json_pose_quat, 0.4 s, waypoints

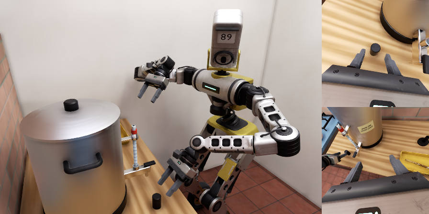R 411 -125 305, 72 18 -67, 25 -97 0, 79. L 541 215 77, 70 -8 -70, -11 -99 0, 57. Base. Camera 933 767 702, -51 -76 -40, -83 56 0
{"right": {"position": [0.411, -0.125, 0.305], "rotation": [0.050, -0.907, -0.117, -0.401], "gripper": 0.079}, "left": {"position": [0.541, 0.215, 0.077], "rotation": [0.023, 0.922, -0.050, 0.384], "gripper": 0.057}, "base": [0.000, 0.000, 0.000]}

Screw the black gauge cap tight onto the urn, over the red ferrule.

{"left": {"position": [0.545, 0.215, 0.072], "rotation": [0.023, 0.922, -0.050, 0.383]}}
